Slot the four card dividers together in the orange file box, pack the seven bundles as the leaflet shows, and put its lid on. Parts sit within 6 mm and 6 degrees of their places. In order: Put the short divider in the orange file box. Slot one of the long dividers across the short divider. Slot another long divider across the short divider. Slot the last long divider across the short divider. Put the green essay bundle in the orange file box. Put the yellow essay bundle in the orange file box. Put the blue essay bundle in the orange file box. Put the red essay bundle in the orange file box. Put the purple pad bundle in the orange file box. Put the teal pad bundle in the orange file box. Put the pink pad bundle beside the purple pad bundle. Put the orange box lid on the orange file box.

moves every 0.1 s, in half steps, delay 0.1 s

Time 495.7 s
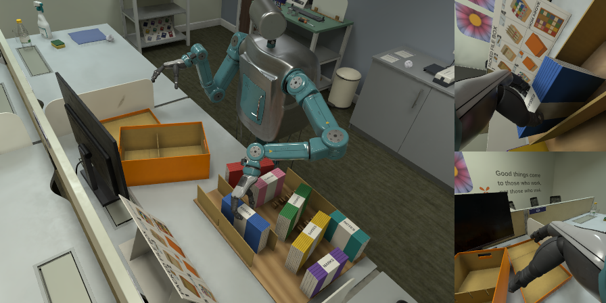C540 R444698607473570434404488527096t515488623i521606624m504606625e504734654 L537740452529589466573502568050t515484624i521419625m504418625e612679484

Lt500499500i500500501m500502500
Lt500502500m500504500
Li500500499m500505500
Lt500496500i500503499m500501500
Lt501484498i500510498m500504499
Lt502474494i499516497m500507498
Lt502473493i499518497m500510498
Lt502473493i499519497m500511498
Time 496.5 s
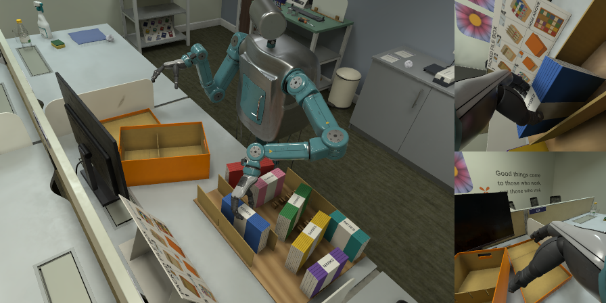C540 R444698607473570434404488527096t515488623i521606624m504606625e504734654 L537740452529589466573502568044t515481624i521422625m504421625e612679484

L500500500t502473493i500520497
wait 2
L500494500
L502488499
L508486488
L515486474
L521488467
L522484465
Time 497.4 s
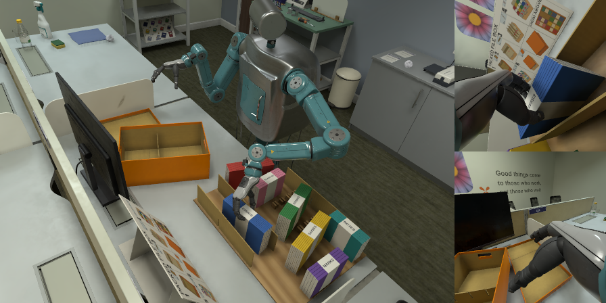C540 R444698607473570434404488527096t515488623i521606624m504606625e504734654 L539739450530590467573501568044t517481624i522422626m504422625e614677484

L520486466
L520488466
L523492467
L524492464t499472492i499518496
L521496467
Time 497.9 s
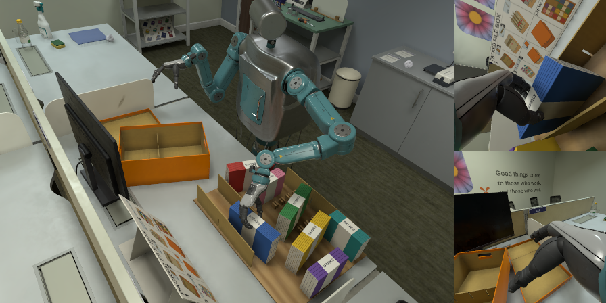C540 R444698607473570434404488527096t515488623i521606624m504606625e504734654 L546737439529590467573502568044t517481624i522422626m504422625e619672485

L519496473
L511502485
L503506497
L499504503
hold
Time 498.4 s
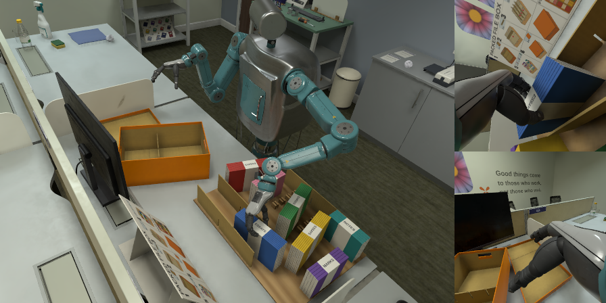C540 R444698607473570434404488527096t515488623i521606624m504606625e504734654 L549739434529589466573502568044t516481624i521422625m504422625e620672485

hold
hold
hold
hold
hold
L499494503
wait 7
L501498502t500480496i499513498m501507499
Lt500494499i500504499m500502499
Lt500501500i500499500m500499500
Lt500501500i500499500m500499500
Lt500502500i500498500m500498500
Lt500502500i500498500m500498500
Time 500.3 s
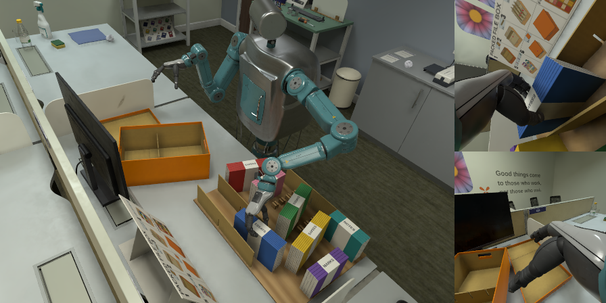C540 R444698607473570434404488527096t515488623i521606624m504606625e504734654 L549739434529589466573502568048t516483625i521420625m504420626e620672485

L500502500t500507500i500496500m500495500
Lt500505500m500497500
Li500499500m500499500
Li500501500m500502500
Li500502500
hold
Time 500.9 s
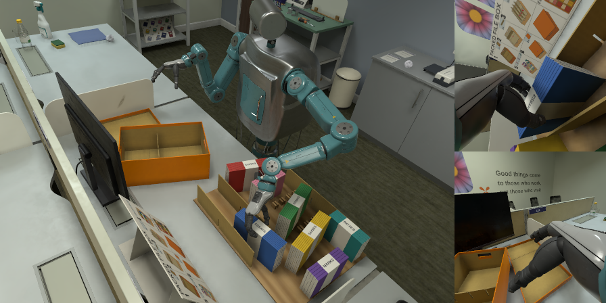C540 R444698607473570434404488527096t515488623i521606624m504606625e504734654 L549739434529589466573502568056t516489625i521418625m504418626e620672485

Lt499499500
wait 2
L500490500
L499476503
L499454503
L499440507503500503500t500498500i500503500m500503500
L497446523513502510500t500492500i500508500m500509500
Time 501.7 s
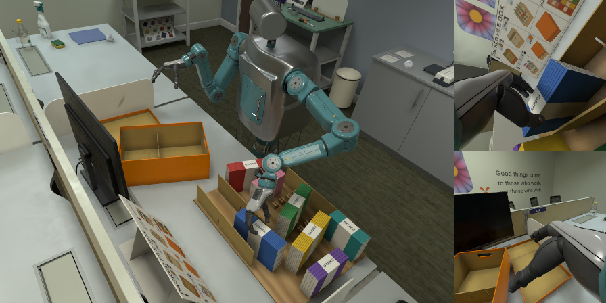C540 R444698607473570434404488527096t515488623i521606624m504606625e504734654 L549734434529589466573502568055t515488625i521418625m504418626e621670485

L493464540521504519500t500488500i500512500m500512500
L490484554529504527500t500489500i500512500m500513500
L489496563535506531500t500489500i500511500m500511500
L489502567537508532500t500494500i500506500m500506500
L489504567537508532500t500496500i500504500m500504500
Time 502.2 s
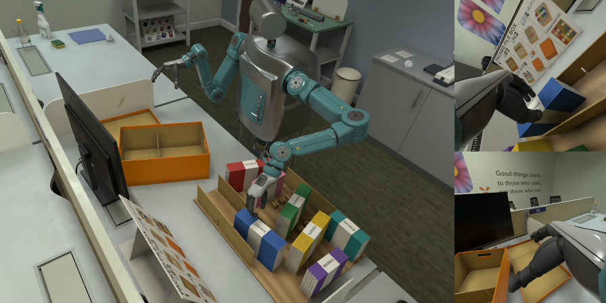C540 R444698607473570434404488527096t515488623i521606624m504606625e504734654 L546726446511598485575502566028t515476625i521432626m504433626e628660489

L487504568537508532500t500498499i500503499m500502499
L487504568538506534500t501492498i500507499m500504499
L489506567538506534500t500498500i500502500m500501500
L489506563535506531500t501494499i500503499m500502499
L491504547525506524500t500502501i500497500m500498500
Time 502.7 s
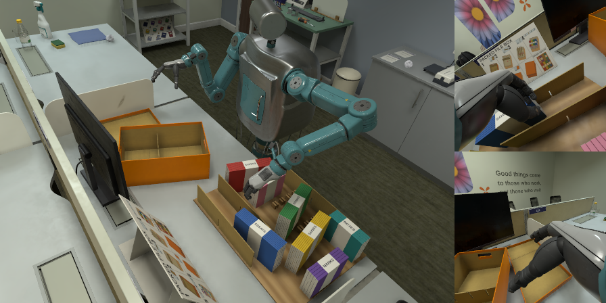C540 R444698607473570434404488527096t515488623i521606624m504606625e504734654 L542727466480596518579504562013t515468624i521440625m504438625e633653493

L494502528515504515500
L495502515509502507500
L499502507
hold
hold
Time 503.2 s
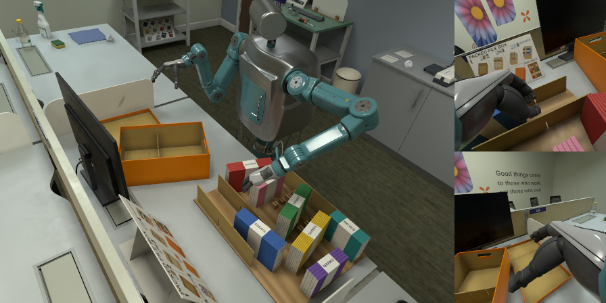C540 R444698607473570434404488527096t515488623i521606624m504606625e504734654 L540727474469590532580506560017t515469624i521437625m504437625e635653494

hold
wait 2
L498510501
L497522499
L498542496
L498556496499500503500
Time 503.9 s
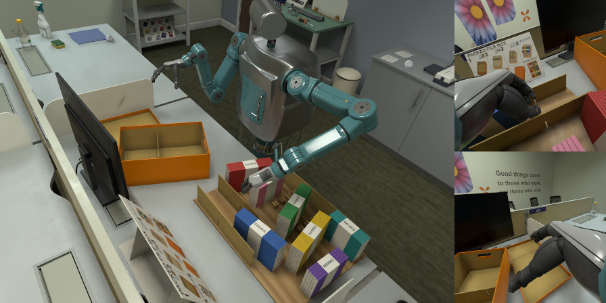C540 R444698607473570434404488527096t515488623i521606624m504606625e504734654 L539732474469590532580506560017t515469624i521437625m504437625e633656493

L498560496
L498556496
L499546498
L499536498
L499530498
